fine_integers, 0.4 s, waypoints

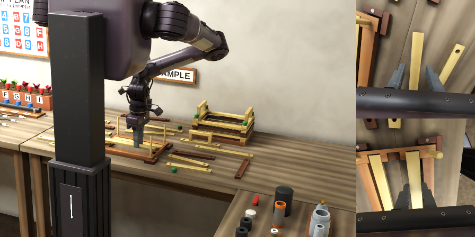R 244 -34 851, 0 0 -100, -100 -1 0, 23. L 460 56 845, 0 0 -100, 97 25 0, 42. Base. Camera -1244 -744 1535, 89 33 -33, 36 -93 4
24426,-3370,85150,-22329,22061,-36,2278,46001,5614,84548,19232,24832,65,4178,0,0,0

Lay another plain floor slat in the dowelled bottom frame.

24421,-3537,84713,-22464,22196,-311,44,46000,5554,84483,19241,24840,69,4178,-17,8,-1
